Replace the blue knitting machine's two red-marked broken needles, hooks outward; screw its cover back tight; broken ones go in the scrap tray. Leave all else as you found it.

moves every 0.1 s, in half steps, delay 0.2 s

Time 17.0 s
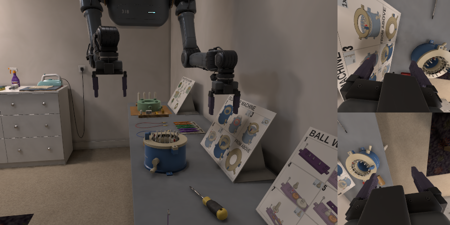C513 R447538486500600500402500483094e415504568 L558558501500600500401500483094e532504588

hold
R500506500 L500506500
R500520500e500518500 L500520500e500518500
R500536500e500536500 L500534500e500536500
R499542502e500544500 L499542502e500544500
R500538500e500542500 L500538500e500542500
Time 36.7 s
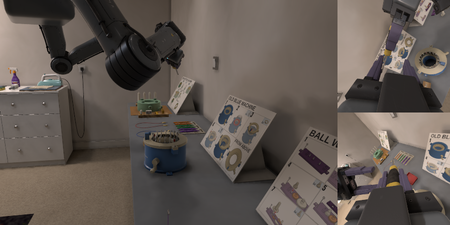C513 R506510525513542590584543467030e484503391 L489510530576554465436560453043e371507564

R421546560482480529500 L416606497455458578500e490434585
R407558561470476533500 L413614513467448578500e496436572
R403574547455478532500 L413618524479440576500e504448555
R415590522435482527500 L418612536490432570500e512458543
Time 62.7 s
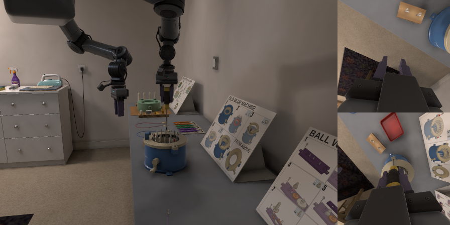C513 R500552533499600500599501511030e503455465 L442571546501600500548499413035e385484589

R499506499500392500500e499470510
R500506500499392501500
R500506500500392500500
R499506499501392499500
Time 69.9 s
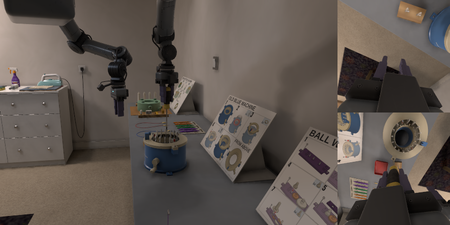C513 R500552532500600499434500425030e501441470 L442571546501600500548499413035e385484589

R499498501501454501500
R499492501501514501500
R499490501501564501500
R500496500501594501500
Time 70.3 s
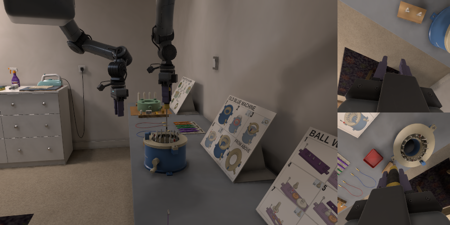C513 R500551532500600500463500407030e501439471 L442571546501600500548499413035e385484589

R499500499500606500500
R501500501497608500500
R501500501499608501500
R500500500500608500500
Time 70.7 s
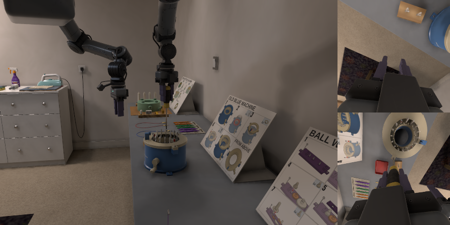C513 R500550532499600500408499460030e503446468 L442571546501600500548499413035e385484589

R500500500499608499500
R500500500500608500500
R499500499500608500500
R500500497500608500500
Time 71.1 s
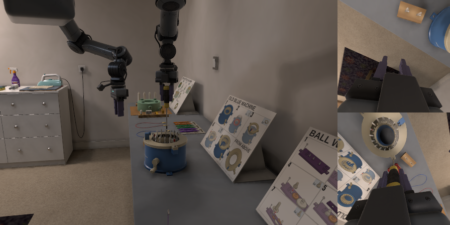C513 R500550533499600500409499541030e503452465 L442571546501600500548500413035e385484589

R500500500500608500500
R501500501499608501500e497508500
R501500501499608501500
R499498501499608499500e499498501
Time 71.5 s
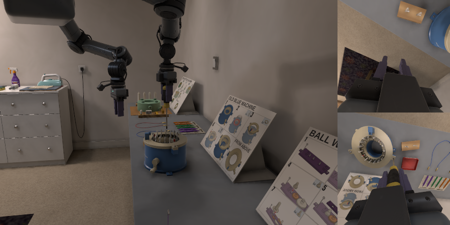C513 R500550532499600500470499595030e503457463 L442571546501600500548499413035e385484589

R497500497500608500500e501496501
R499498501500608500500e500498500
R501500501499608501500e497502503
R501500501499608501500e499500501
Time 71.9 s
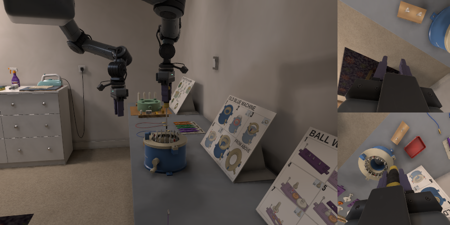C513 R500550532500600501550500586030e503457463 L442571546501600500548499413035e385484589

R500500500500608500500e501496499
R501500499500608500500e503496497
R499500499500608500500e500502500
R500500500499604501500e499500501
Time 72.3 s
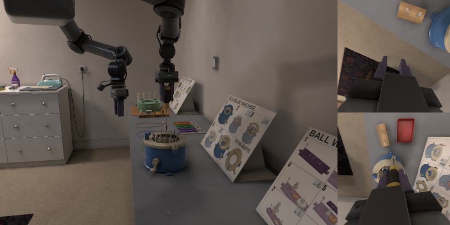C513 R500550532500600501598500521030e503457464 L442571546501600500548499413035e385484589

R500506503499578501500
R501512501500548500500
R499510499500524500500
R499506499
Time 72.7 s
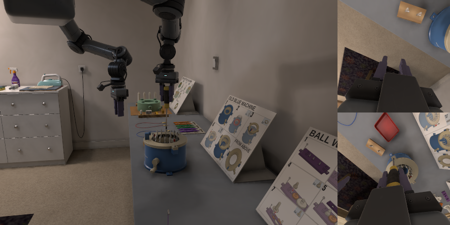C513 R500551533500600500592500462030e502459464 L442571546501600500548500413035e385484589

hold
hold
R496504499500454500500
R496504499500408500500e503476506
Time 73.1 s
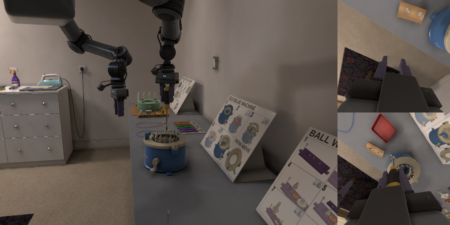C513 R500552533500600500591500458030e502459464 L442571546501600500548499413035e385484589

R496504499500392500500
R497504497500392500500
R497506497500392500500
R500506500499390501500e496470510
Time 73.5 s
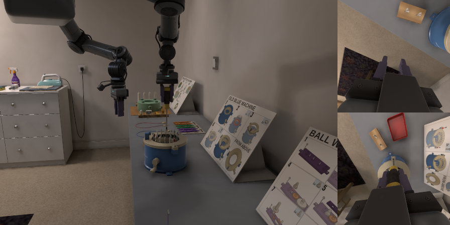C513 R500551533500600500595500531030e503453465 L442571546501600500548499413035e385484589

R499506499500390500500
R497506497501392499500
R497506497501392499500
R500506500500392500500e489464517
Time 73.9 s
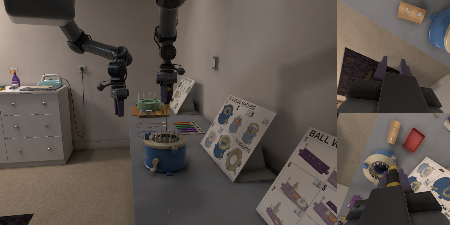C513 R500551532500600501541500591030e503447467 L442571546501600500548499413035e385484589

R500506500500392500500e489472517
R499506499501390499500e496490507
R497506497503390497500e501498501
R500506500501392499500e499502499
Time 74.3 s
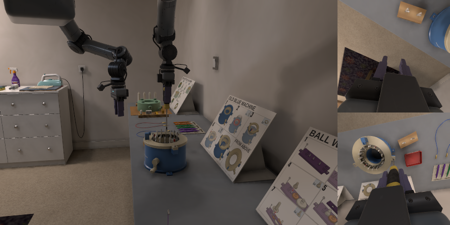C513 R500551532499600500461500592030e501441470 L442571546501600500548500413035e385484589

R500506500501392499500e500504500
R499506501501390499500e500506497
R500506500503390500500e504508496
R500506500503392500500e503502500
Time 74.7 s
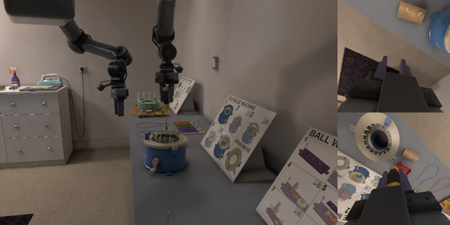C513 R500551532500600499406500534030e501441470 L442571546501600500548499413035e385484589

R500506500503392500500e501498499
R500506500503390500500e503502497
R499506499503392500500e504504498
R499506499503392500500e504506498
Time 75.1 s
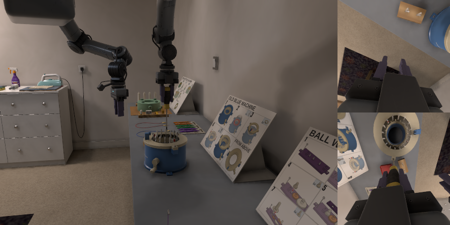C513 R500551532499600500411499454030e501441470 L442571546501600500548499413035e385484589

R497506503500390500500e494498503
R497506503500390500500 Le504500501
R496506499503392500500
R497506500501398501500
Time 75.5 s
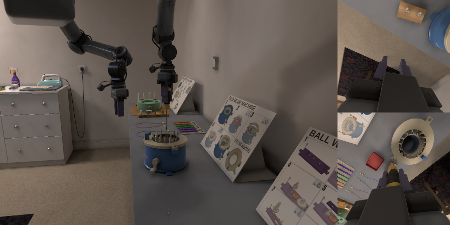C513 R500551532500600499474499404030e500439472 L442571546501600500548499413035e385485589

R499506499501436501500
hold
hold
R497506500
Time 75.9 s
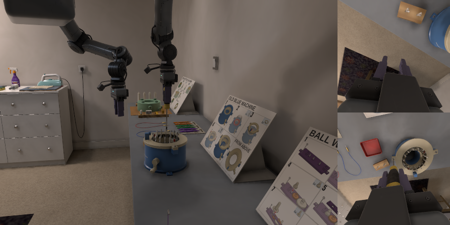C513 R500551532500600500521500402030e499434473 L442571546501600500548499413035e385484589

R497502500
R497482500500502500500
R496460499500510500500
R501464493499536501500
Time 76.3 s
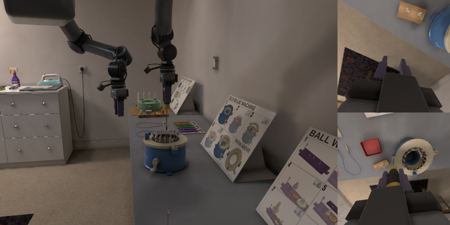C513 R500550532500600500521500402030e499433473 L442571546501600500548499413035e385484589

R505484480499566501500
R502494474500584500500
R503496473500592500500
R502498472500596500500
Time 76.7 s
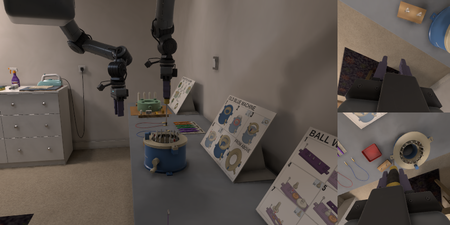C513 R500545529500600500476500403030e504432467 L442571546501600500548499413035e385484590

R503500470500596500500
R502500472500596500500
R504498474499596501500
R504498474499596501500
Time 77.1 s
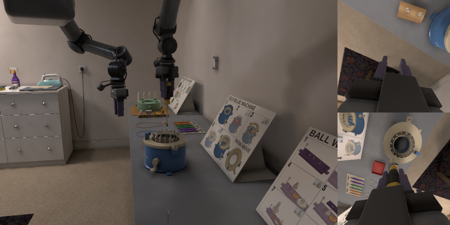C513 R501545522500600500417500445030e510437459 L442571546501600500548499413035e385484590

R500500473499598499500
R500500473499598499500
R503500473500596500500
R504498471500596500500
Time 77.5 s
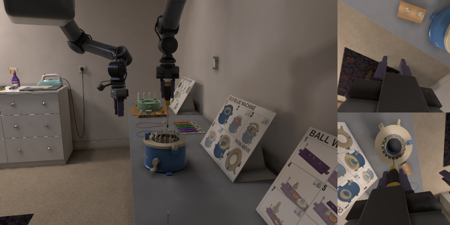C513 R501544516500600500401500517030e514443452 L442571546501600500548499413035e385484589

R503498470500596500500
R502500472500596500500e510502477
R502500472500596500500e509494481
R504498474500596500500e510490477
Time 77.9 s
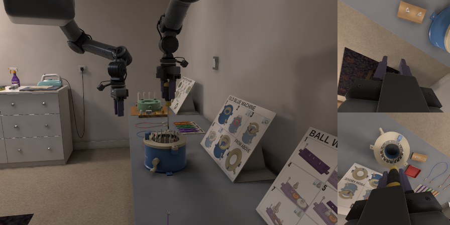C513 R501544510500600500439500579030e517447444 L442571546501600500548499413035e385484589

R503500473499598501500e509502476
R503498473499598501500e509496476
R500498473500596500500e509496476
R502498474499596499500e507496477
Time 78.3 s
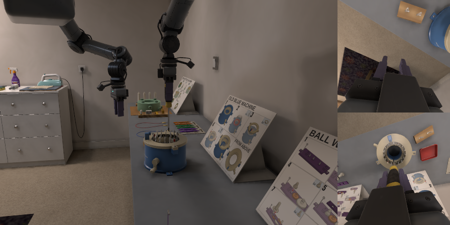C513 R502544504499600500509500600030e519446439 L442571546501600500548499413035e385484589

R502498472500596500500e507496477
R503498473500596500500e507504471
R503498470500598500500e507494474
R502498472500598500500e506496476
